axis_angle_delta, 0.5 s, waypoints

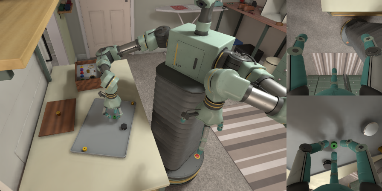R 454 -188 30, 0 0 -100, -95 31 0, 34, tips 0 -25 146, 22 13 146, -22 13 147. L 363 270 240, 0 0 -100, 0 -100 0, 142, tips 0 82 147, 71 -41 147, -71 -41 147. Base. Camera 802 389 764, -53 -53 -66, -72 69 3

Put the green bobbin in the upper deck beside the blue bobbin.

right position: -0.1 0.0 -0.9; gripper: 3.4; thumb: 0.0 0.0 0.0; index: -0.1 0.0 0.0; middle: 0.1 -0.1 0.0
left position: 0.0 0.0 0.0; rotation: 0.34 -0.94 -0.04 0.1
base: 0.0 0.0 0.0
